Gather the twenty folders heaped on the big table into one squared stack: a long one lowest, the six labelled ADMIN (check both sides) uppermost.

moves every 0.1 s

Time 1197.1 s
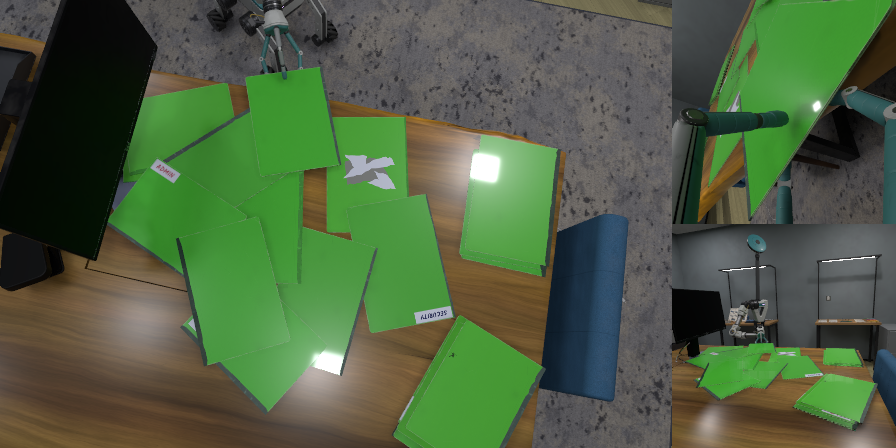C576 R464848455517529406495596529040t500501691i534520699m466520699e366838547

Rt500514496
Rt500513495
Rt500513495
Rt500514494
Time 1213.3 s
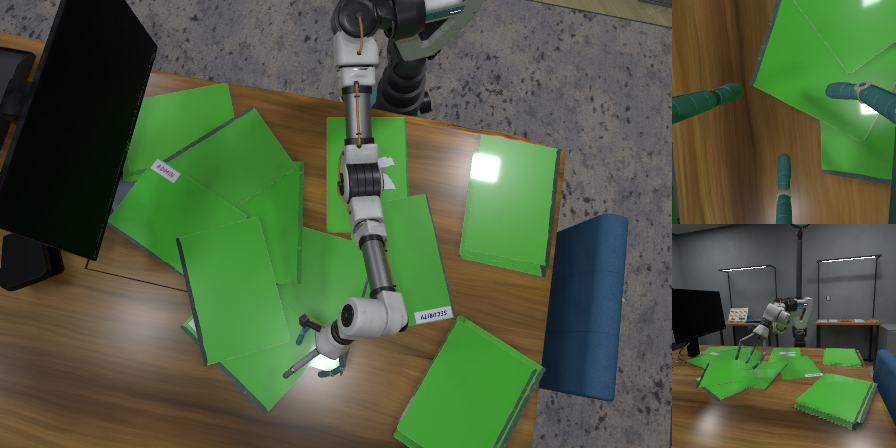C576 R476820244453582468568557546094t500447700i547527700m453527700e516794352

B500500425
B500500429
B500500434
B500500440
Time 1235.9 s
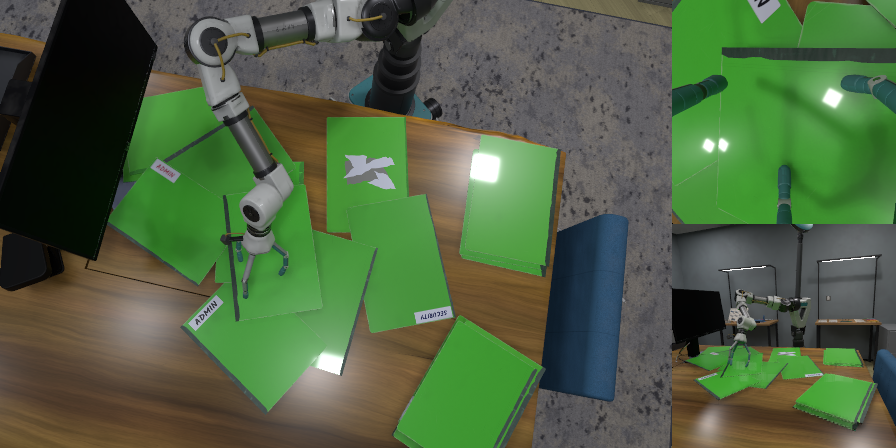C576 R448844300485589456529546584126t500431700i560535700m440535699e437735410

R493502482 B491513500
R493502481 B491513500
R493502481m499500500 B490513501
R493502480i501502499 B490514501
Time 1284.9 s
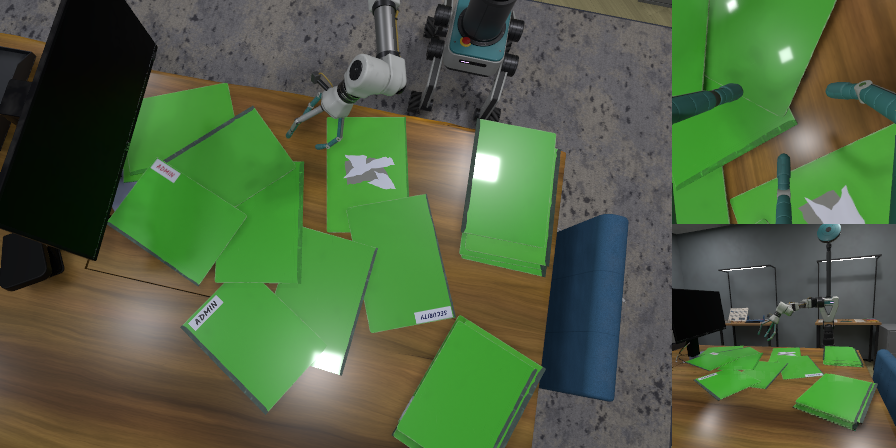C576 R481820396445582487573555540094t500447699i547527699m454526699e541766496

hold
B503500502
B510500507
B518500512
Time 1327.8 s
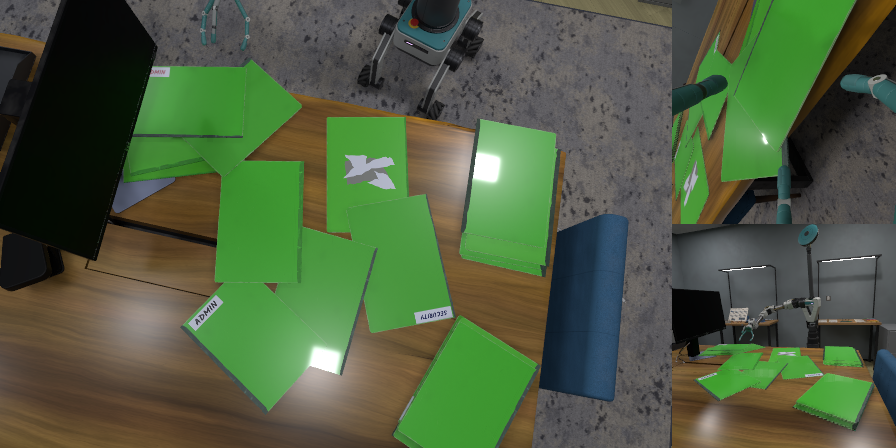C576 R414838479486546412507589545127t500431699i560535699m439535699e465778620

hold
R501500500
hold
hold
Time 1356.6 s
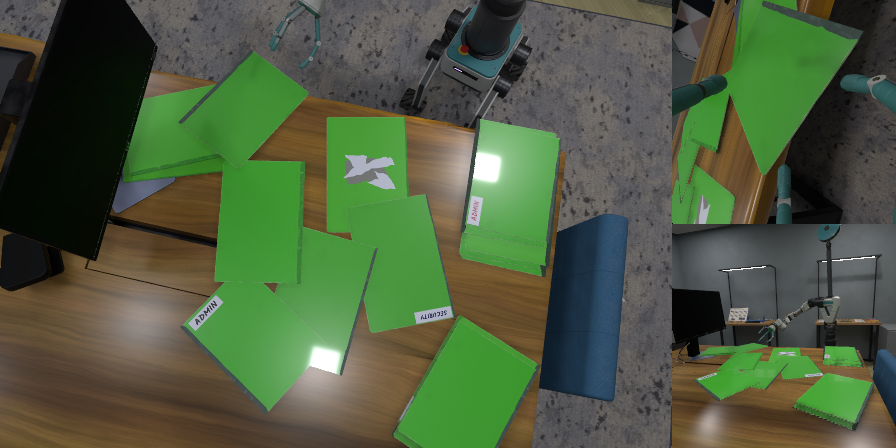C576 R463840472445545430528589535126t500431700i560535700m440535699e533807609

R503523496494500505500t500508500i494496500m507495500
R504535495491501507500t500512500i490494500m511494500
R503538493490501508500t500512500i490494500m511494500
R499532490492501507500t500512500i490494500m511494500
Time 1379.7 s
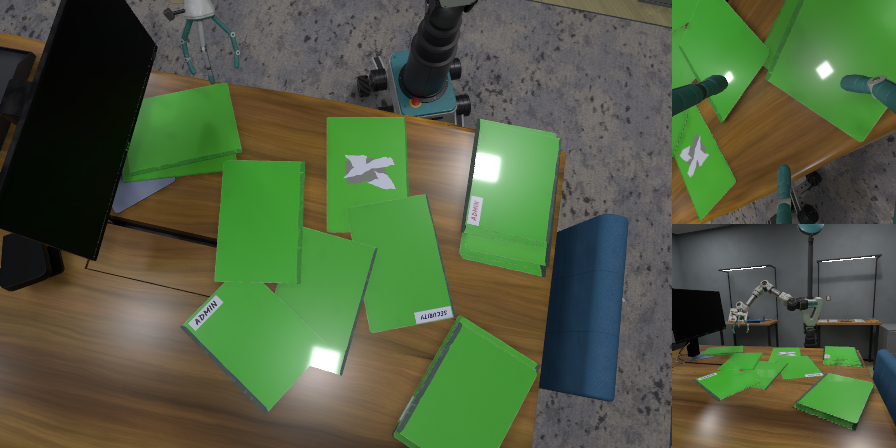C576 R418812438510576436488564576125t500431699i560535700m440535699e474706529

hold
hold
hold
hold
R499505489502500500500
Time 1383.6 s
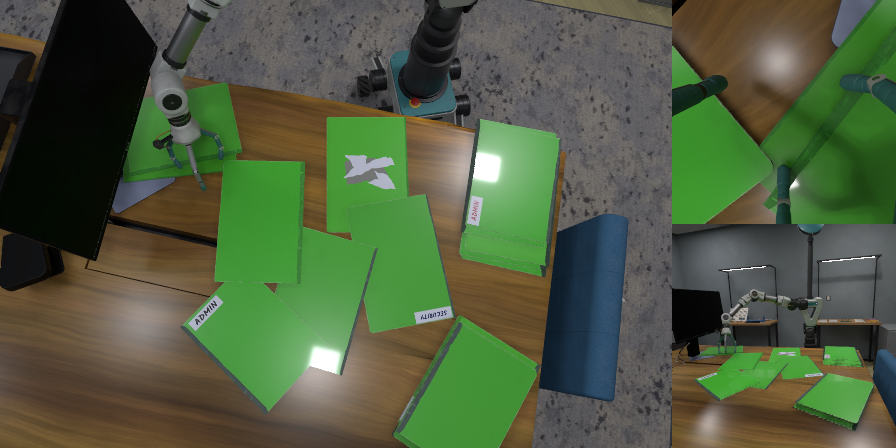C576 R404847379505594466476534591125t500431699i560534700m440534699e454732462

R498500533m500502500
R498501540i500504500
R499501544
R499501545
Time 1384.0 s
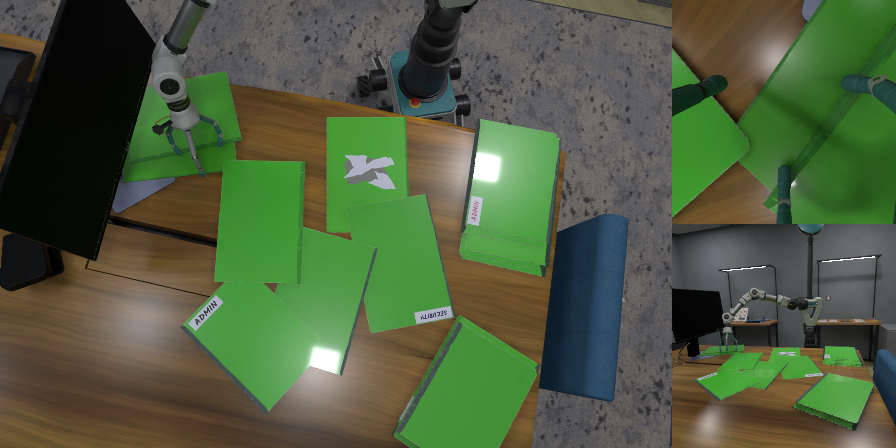C576 R403847390506594465476535591126t500431699i560535700m440535699e454728469

R498499543
R498496538
R499489526501502499500
R502481514500504498500i500499500m500499500
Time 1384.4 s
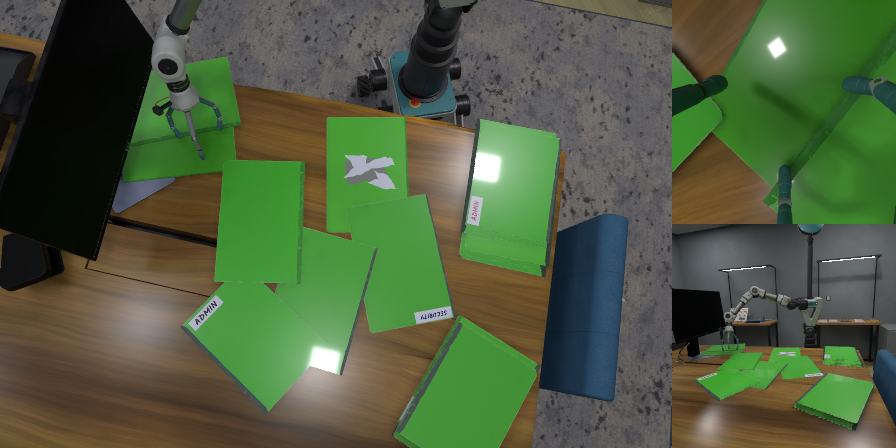C576 R402846403506594465477535591127t500431699i560537700m440536699e454723477

R514476498498504497500i500498500
R530476486496503497500e508481503
R546484473493499497500e506486505
R558493465491496497500i500499500e502495506
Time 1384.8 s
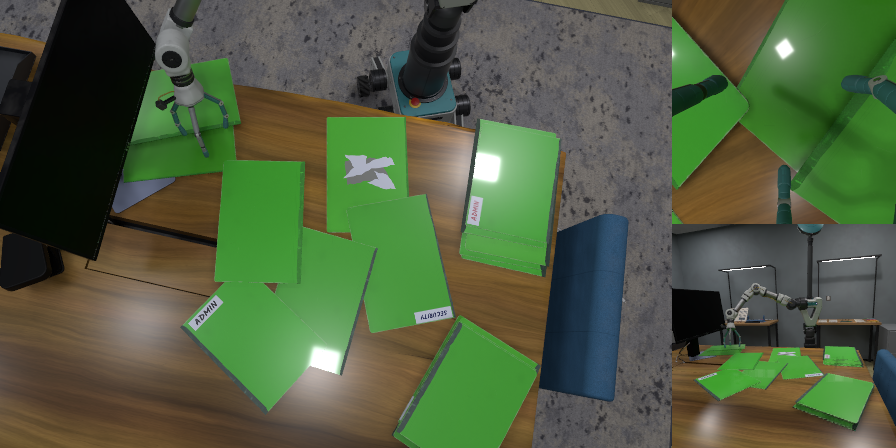C576 R410838399508592462481539590126t500431699i560536700m440535699e457716479

R565500460489493497500e497505508
R567503458488492497500
R568503457488492496500
R567503457489492496500
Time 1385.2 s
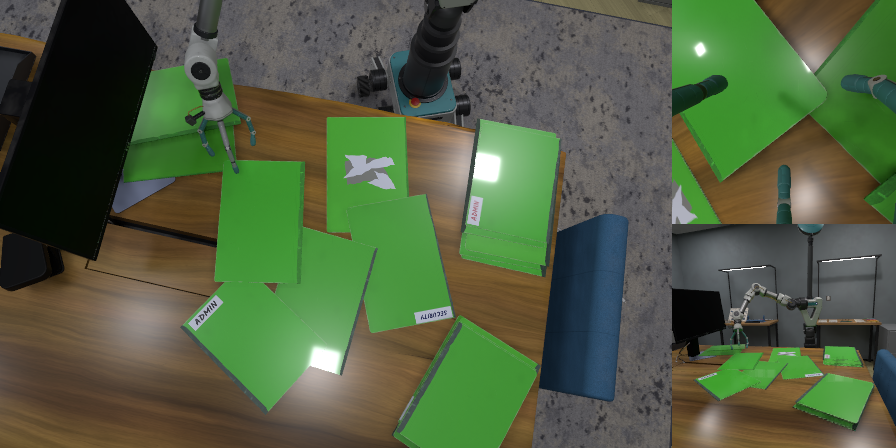C576 R432838384515586451475551583126t500431699i560535700m440535699e456717482

R567503457489492496500
R567503456489491496500
R568503456488491495500
R567504457488491495500
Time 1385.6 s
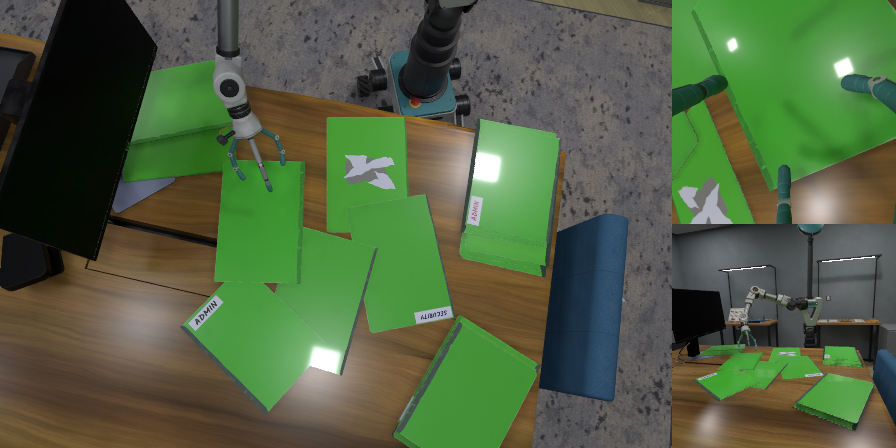C576 R455839369524579443470562573126t500431699i560535700m440535699e453726481

R567504457489492495500
R567504457489492495500
R567503456489492495500
R566503456489492495500
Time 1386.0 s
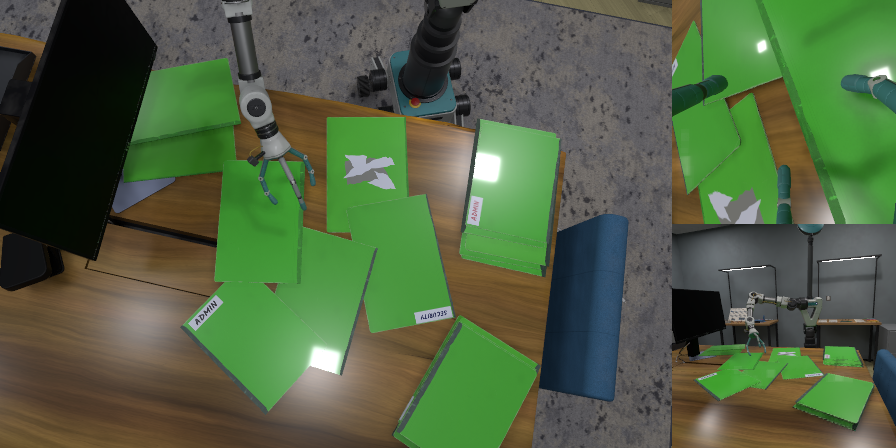C576 R479840354534569437468572562126t500431699i560535700m440535699e450740476

R566503456489492494500
R567504456490492494500
R567503455490492493500
R566504456490492493500
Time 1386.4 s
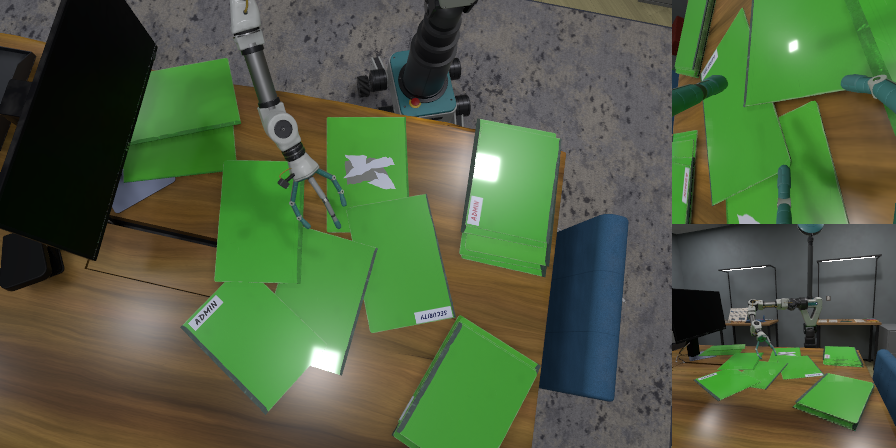C576 R502840338545559433468581549126t500431699i560535700m440535699e449759467

R564504456490492493500
R561503458491493494500
R552503465493494495500
R540502474494495496500
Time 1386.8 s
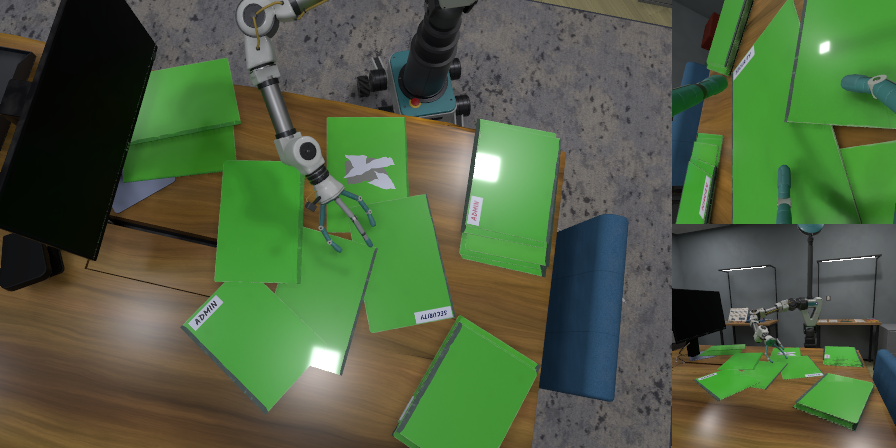C576 R523841324555548432470588538126t500431699i560535700m440535699e455781456

R525501486
R512501494
hold
hold
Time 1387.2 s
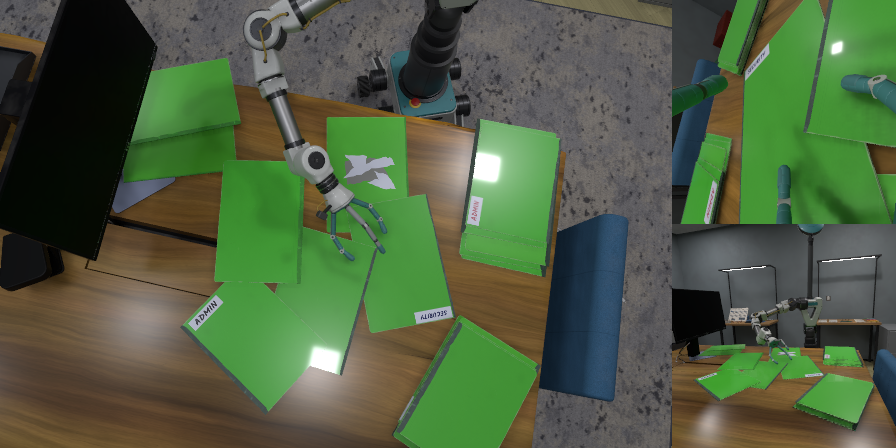C576 R529841320558545432471589535126t500431699i560535700m440535699e458786452

hold
hold
hold
R500499502
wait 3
R500500501
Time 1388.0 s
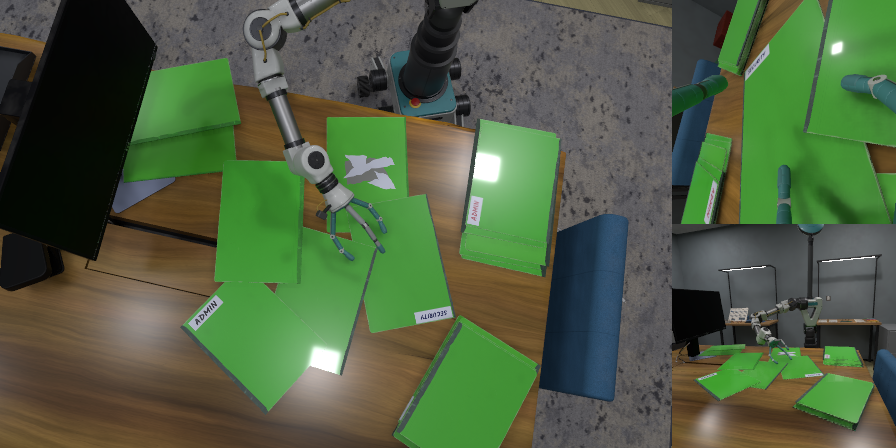C576 R529841320558545432471589535126t500431699i560535700m440535699e458786452

B497497498
B490493494
B483489490
B476485487
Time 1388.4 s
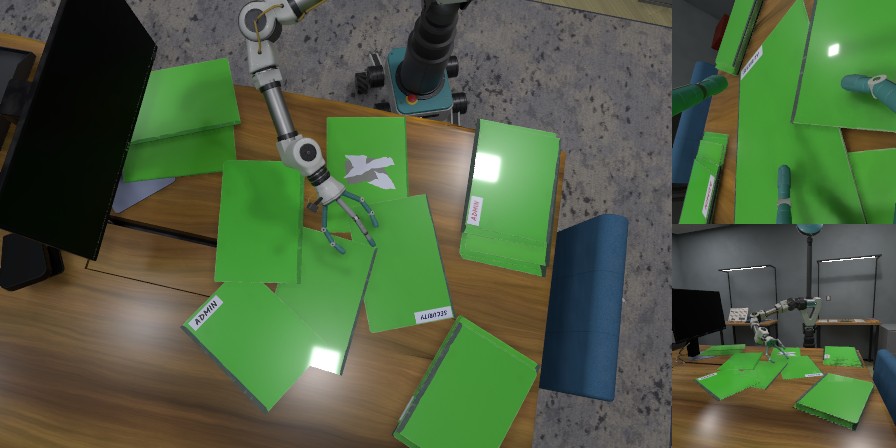C576 R520840326556545430472589535126t500431699i560535700m440535699e454786458

B470481483
B464478480
B459475477
B454473474
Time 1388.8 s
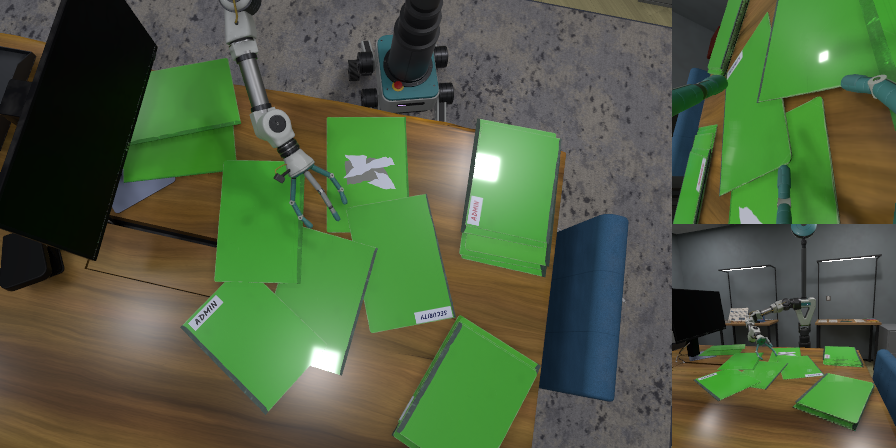C576 R496841346551545427474589537126t500431699i560535700m440535699e440787480

B450470471
B446468469
B443466467
B441465466
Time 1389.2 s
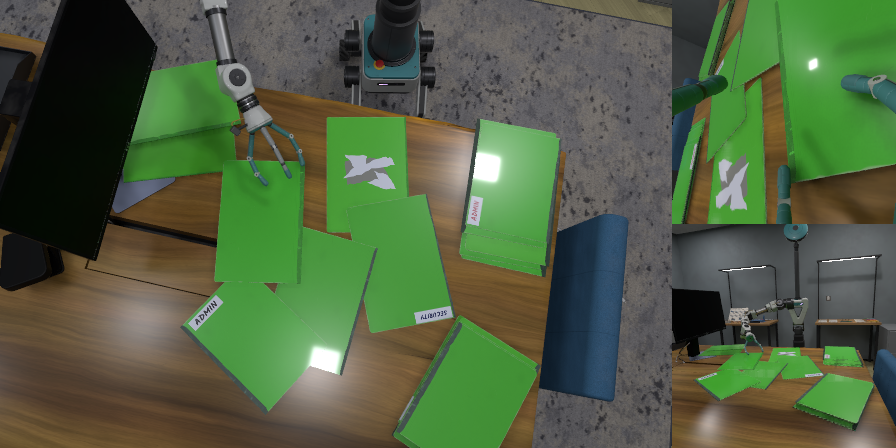C576 R462841378544545422478589539126t500431699i560535700m440535699e420786516

B440464466
R502500501 B440464466
B441465466
B442466467
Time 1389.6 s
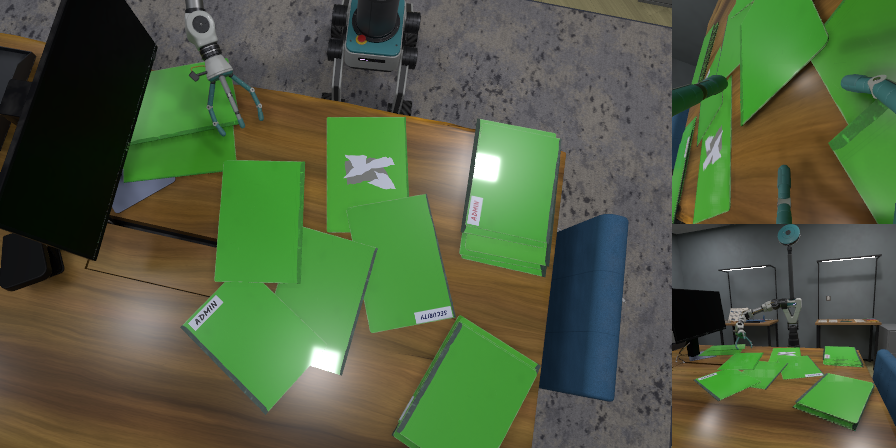C576 R430841416536545418482589541126t500431699i560535700m440535699e403786558

B444467468
B447468469
B451471472
B456473475
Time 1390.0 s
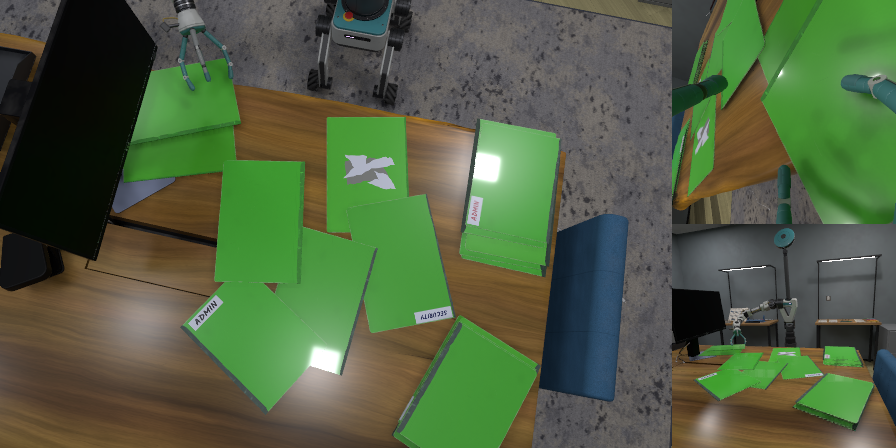C576 R406841452528545415486589543126t500431699i560535700m440535699e391786597

B461476477
B466479480
B472483484
B479487488
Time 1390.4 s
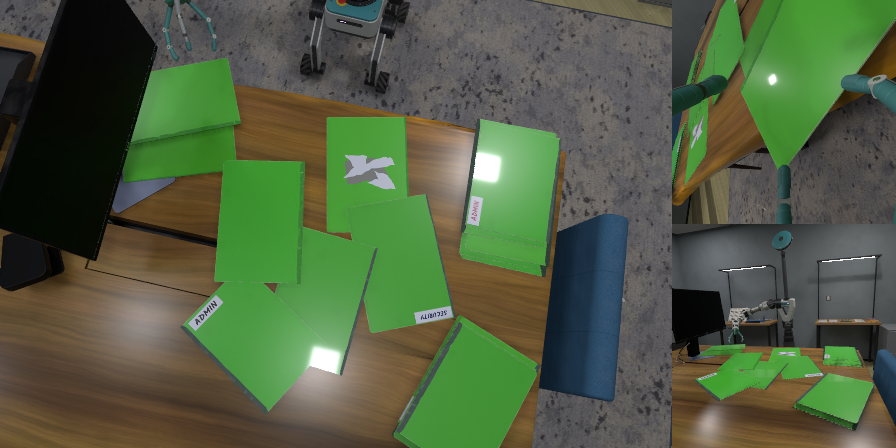C576 R392841476523545414489589543126t500431699i560535700m440535699e385786623

B486491492
B493496495
hold
hold
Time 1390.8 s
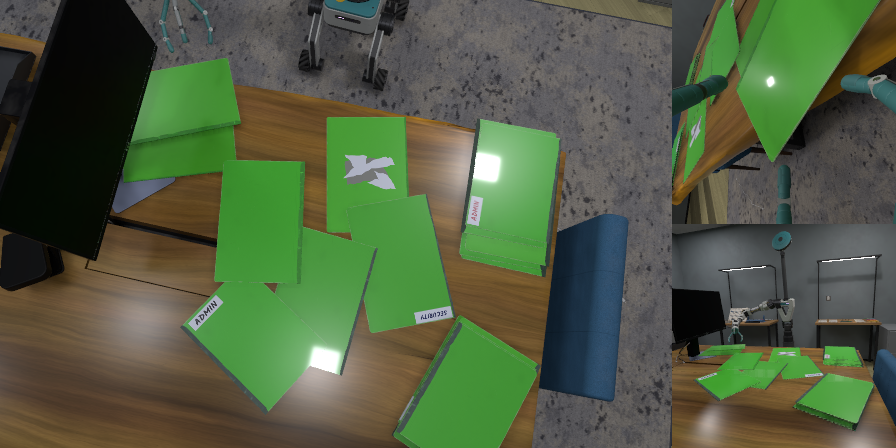C576 R390841480522545413489589544126t500431699i560535700m440535699e384786630

hold
hold
hold
hold
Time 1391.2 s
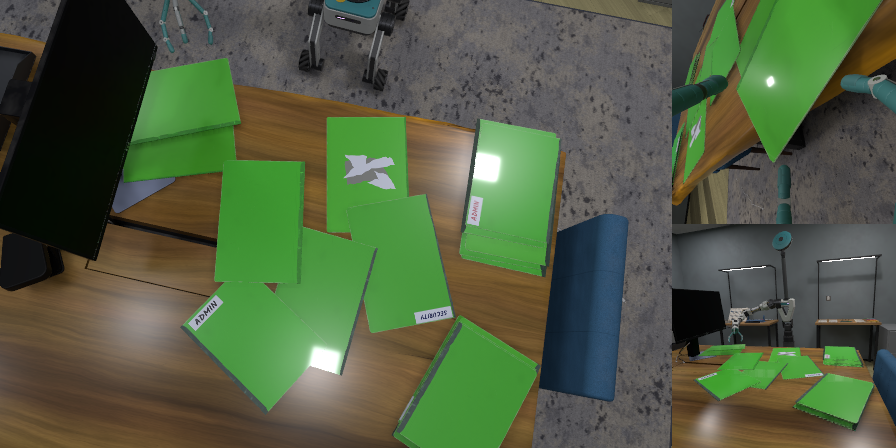C576 R390841480522545413489589544126t500431699i560535700m440535699e384786630

hold
hold
R508511500496500499500t500506500i495497500m505497500
R514522500493501498500t500511500i490494500m510494500
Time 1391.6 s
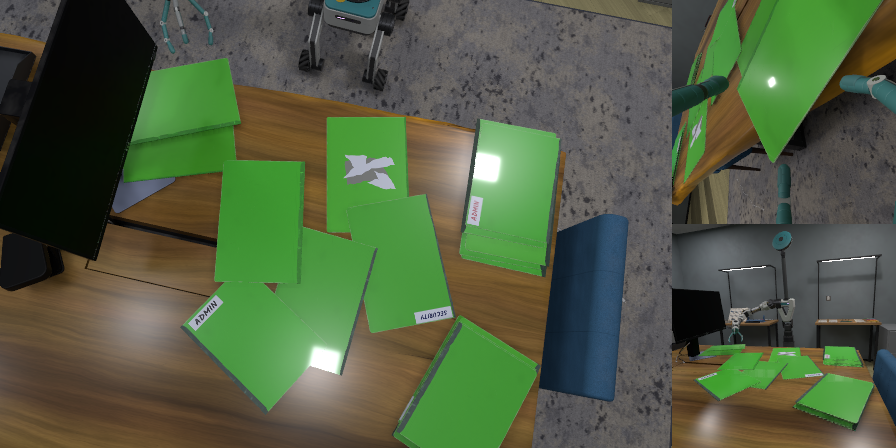C576 R391842480523543413489590542120t500434699i558533700m443533699e384787630

R519533501490501498500t500512500i490494500m510494500
R519535501489502498500t500512500i490494500m511494500
R517532496490502498500t500512500i490494500m511494500
R514524490492502498500t500512500i490494500m510494500
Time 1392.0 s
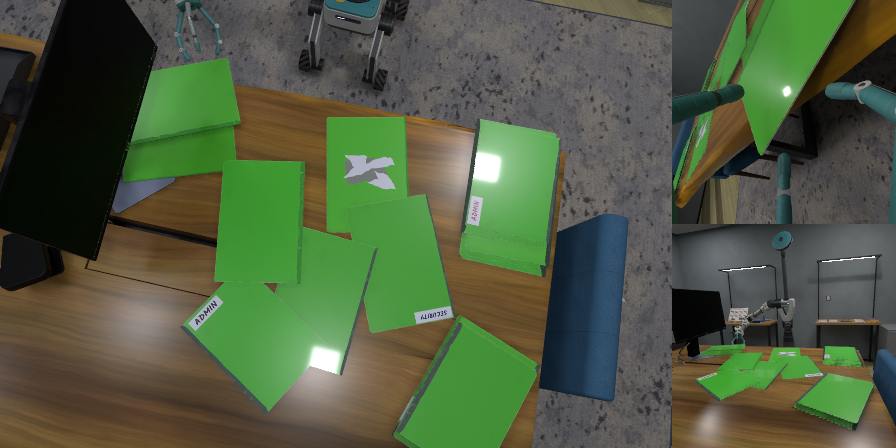C576 R397852478522532408493595531088t500451700i544526699m457526699e393807632

R511514483t500512500i490494500m510494500
R510506479t500501500i498499500m502499500
R508501477t500510498i487493498m513492498
R507500477t500502500i498499500m502499500
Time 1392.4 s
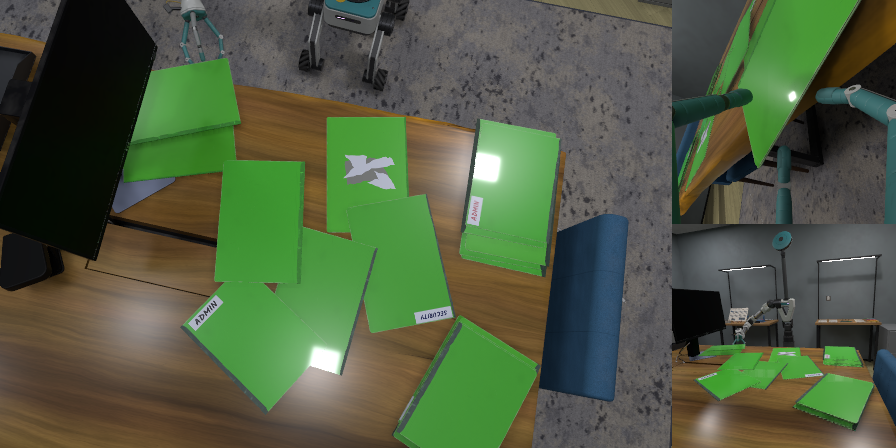C576 R400855471522529407494596529065t500461699i534520699m467519699e398815627

R506497480t500504500i496498500m503498500
R505494484
R504491490
R502489496
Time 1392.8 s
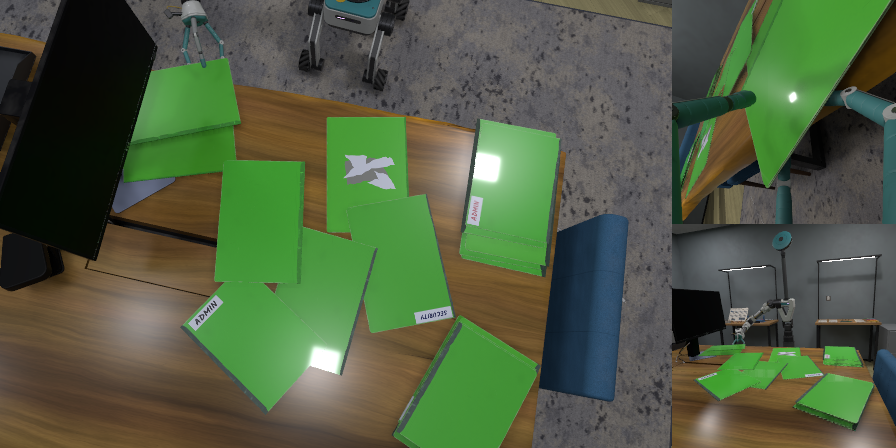C576 R401853466522529407494596529065t500461699i534520699m467519699e398814622

hold
hold
hold
R501499500
hold
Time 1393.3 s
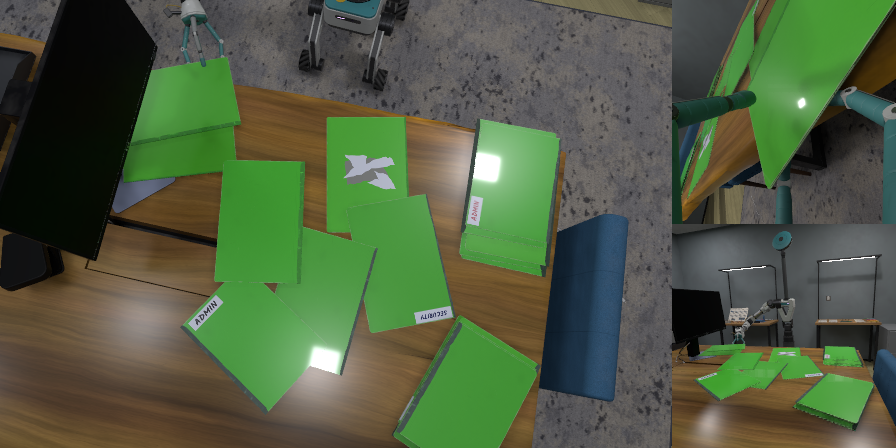C576 R401851466522529407494596529065t500461699i534520699m467520699e397813622

hold
Rt500511501
Rt500518497
Rt500522495
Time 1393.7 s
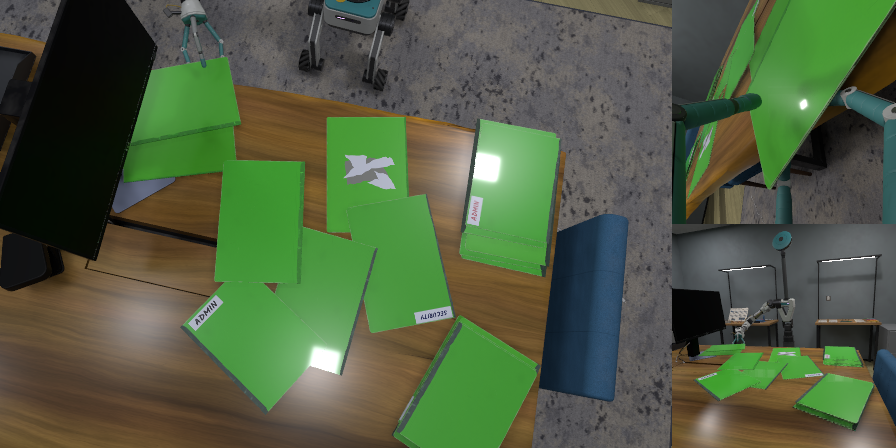C576 R401851466522529407494596529058t500472699i534520699m467520699e396813621

Rt500521494
Rt500519494
Rt500516495
Rt500515495
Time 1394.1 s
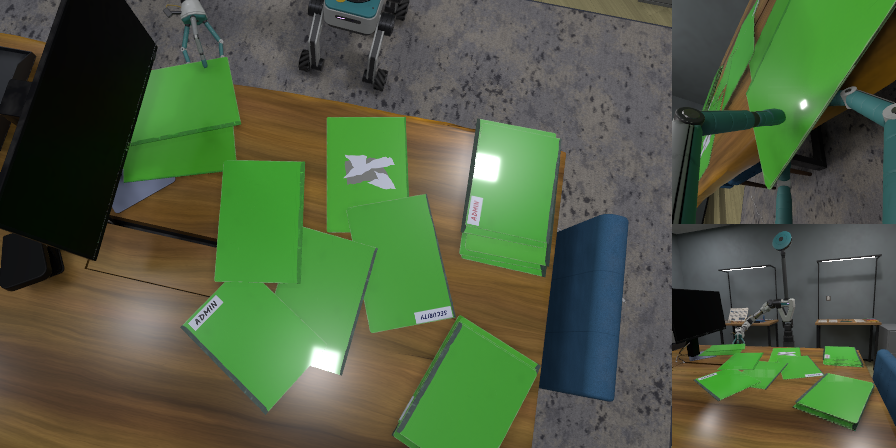C576 R401851466522529407494596529041t500497691i534520699m467520699e396813621

Rt500513496
Rt500512496
Rt500512496
Rt500512497
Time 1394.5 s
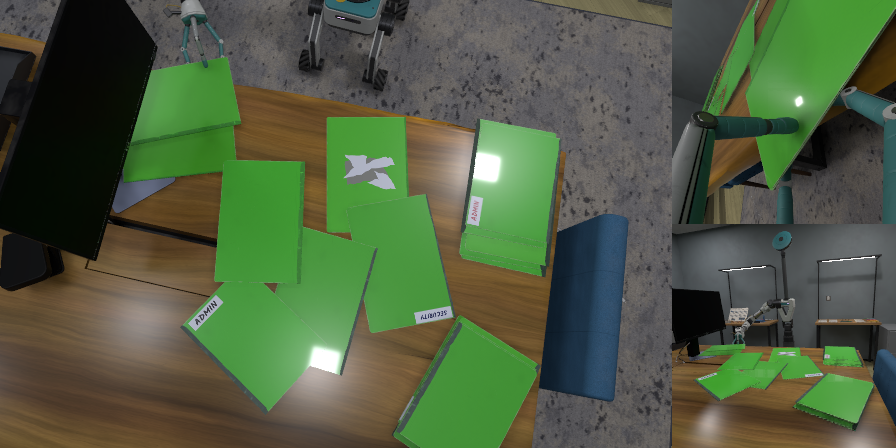C576 R401851466522529407493596529047t500511687i534520699m467522699e397813621

Rt500511497
Rt500512495
R501501501500500500500t500515492
Rt500517489
